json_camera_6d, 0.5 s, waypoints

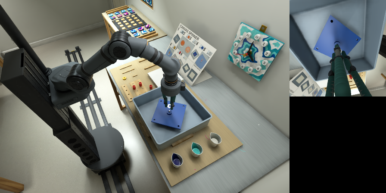R 147 51 952, 9 63 77, -56 68 -48, 26. Base. Camera 1737, -9 -63 -77
{"arm": {"position": [0.147, 0.051, 0.952], "rotation": [0.825, 0.386, -0.412, -0.557, 0.676, -0.483], "gripper": 0.026}, "base": [0.000, 0.000, 0.000]}

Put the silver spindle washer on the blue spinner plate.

{"arm": {"position": [0.150, 0.073, 0.981], "rotation": [0.824, 0.392, -0.410, -0.560, 0.672, -0.484], "gripper": 0.020}, "base": [0.000, 0.000, 0.000]}
